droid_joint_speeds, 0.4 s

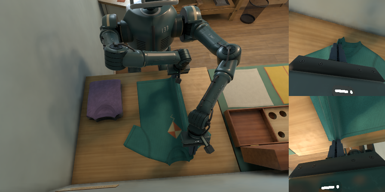R joints 113 -7 -102 99 -58 72 -83, 266 115 865, -17 0 -99, -1 -100 0, 3. L joints 104 15 -115 61 89 -57 48, 689 112 867, 51 -1 -86, -2 -100 0, 4. Torso joints 259. Base. Camera 711 -88 1566, -43 1 -90, 11 99 -4

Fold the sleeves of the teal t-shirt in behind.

[0.04, 0.06, 0.04, 0.04, 0.03, 0.04, 0.00, 1.00, 0.03, -0.03, 0.04, -0.03, 0.02, -0.06, -0.01, 1.00, 0.000, 0.000, 0.000, 0.000]
